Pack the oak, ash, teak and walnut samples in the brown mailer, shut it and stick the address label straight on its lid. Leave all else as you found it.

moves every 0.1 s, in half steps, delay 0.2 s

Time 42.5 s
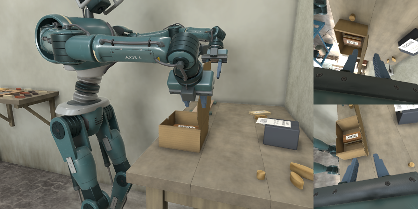C513 R528537408526569567593500464038e444495397 L561528494482587454593500464038e528474580

R509526524 L491532478
R514534531500500500484 L490542474500500500484
R513538534 L490546474
R512534532 L491540478
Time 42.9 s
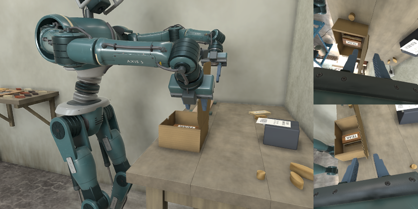C513 R530542412526569567593500464034e444497398 L559534490482587454593500464034e528476577

R509524522 L493528483
R505512513 L496516491
R502506506 L499508496
hold
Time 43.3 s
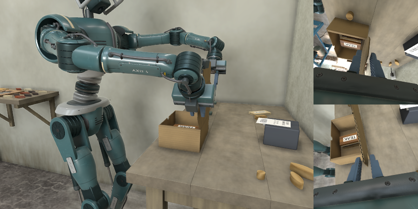C513 R532547417526569567593500464022e445500399 L558540486482587454593500464022e529479574

hold
R500500500500500500478 L500500500500500500490
hold
hold
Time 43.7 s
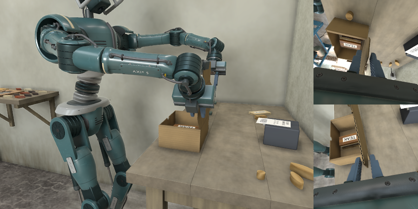C513 R532547418526569567593500464020e445500399 L558541486482587454593500464019e529479574

hold
hold
hold
hold
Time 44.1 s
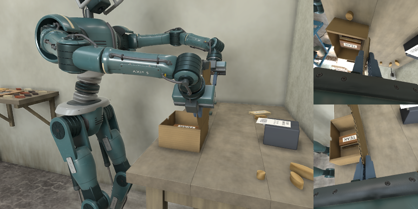C513 R532547418526569567593500464002e445500399 L558541486482587454593500464012e529480574

hold
R496500501500508500500 L496500501500492500500
R493500503500520500500 L490500502500480500500
R486502508498540501500e425492461 L480498504500460500500e493468533
R479502512498556501500e405484455 L471498503500444500500e489452537
R476502516498562501500e406478464 L466498500498438501500e486442520
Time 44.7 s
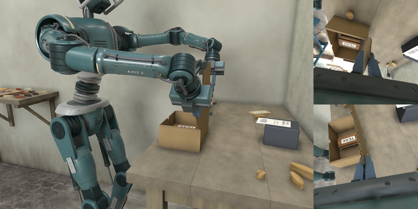C513 R531547418533569564589500455002e441500397 L557541486487587452597500474012e529478576

R479502519498562501500e427470473 L466500496498438501500e485430500
R486500518498556501500e455460483 L471500492498444501500e484432481
R488500520499548503500e475460491 L477500490500452500500e483436468
R492500518499542503500e490466495 L479500491501456502500e485450463
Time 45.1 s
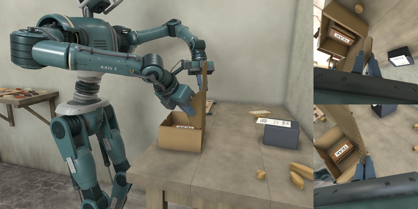C513 R526547422560569541557500418002e420494388 L549541486512586451597500523013e525463579

R493500520499540503500e497480499 L480500488501456502500e491468465
R495500521499538503500e503506501 L483502485500458500500e499492470
R496502523499540503500e506528504 L485500482500458500500e505510474
R499502524501546502500e516546507 L484500481498452501500e509520469
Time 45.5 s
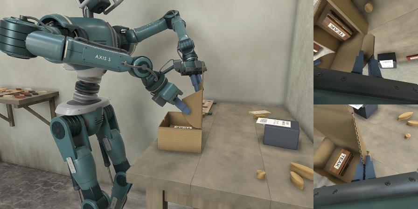C513 R524547425569569523533500405002e418490388 L546541484524587456588500548013e523456574

R500502528501554502500e536548514 L483500474498442501500e506514448
R503502531501562502500 L485500472500436500500e499506425
R507502534501568502500 L488502468500430500500e490500409
R506504532499560496500 L489504472496436495500e485500413
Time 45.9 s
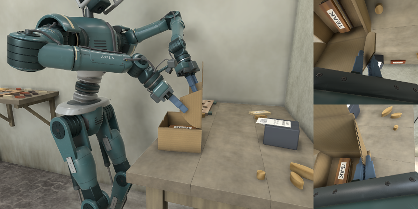C513 R523547430572569497496500400002e420498389 L542541481538586467564500576013e524458567

R500508528497546488500 L486508480493450488500e485502429
R494516522492530475500 L479516489489466477500e487508440
R486524518486512465500 L471526498484484463500e487512445
R481528516480500459500 L468534506481496458500e489522444
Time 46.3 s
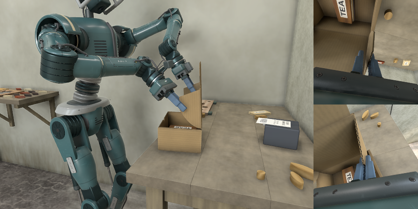C513 R523548435571561464453502412002e437508397 L539542476557580484526501597013e521458547

R481532512478496459500 L469536508483502455500
R484534508476492460500 L475538508484506455500e495558442
R486538503475488463500 L478540509487512456500e501580454
R488532503476486471500 L482534509492512462500
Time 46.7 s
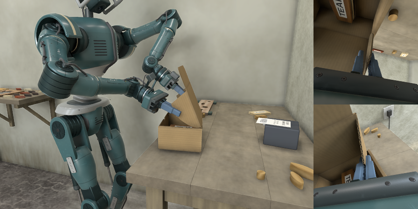C513 R520553437585533458454506411003e433516399 L533547478578559477526504596013e519461538

R494524500478490483500 L488524507496510474500
R498516501484494493500 L493512503499506486500
L496506501500502494500
hold
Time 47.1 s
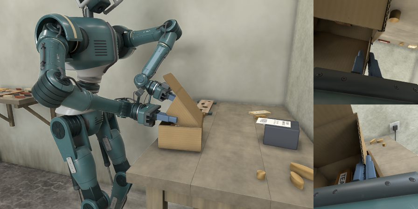C513 R517558437593508464464504407003e428523400 L530553481587537468534501594013e518475529

R502504499
hold
L494498500500500500503
L483494505
R501502497 L466486507501502502500
